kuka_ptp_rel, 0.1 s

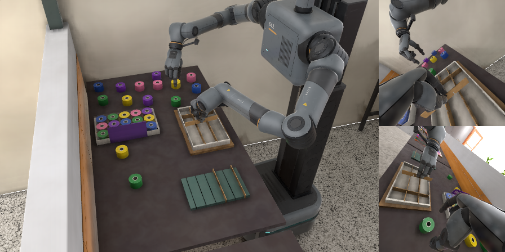R joints -5 66 -3 126 79 -63 -22, 465 -287 127, 0 -1 -100, 61 79 -1, 41, tips 17 7 124, 27 85 125, 6 44 75, -13 40 67. L joints 46 48 -66 117 76 -48 -25, 436 -35 70, 1 -9 -100, 5 99 -9, 0, tips 16 -42 123, 24 -55 125, 6 -54 124, -14 -43 57. Torso joints 659. Base. Camera 864 1023 997, -25 -72 -65, -94 34 -1

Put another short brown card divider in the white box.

R: PTP_REL {A1 0.03, A2 0.00, A3 -0.04, A4 0.03, A5 -0.05, A6 -0.01, A7 0.06}
R: GRIP(40.3)
L: PTP_REL {A1 0.50, A2 -1.50, A3 -0.30, A4 -0.72, A5 0.49, A6 -0.17, A7 -1.26}
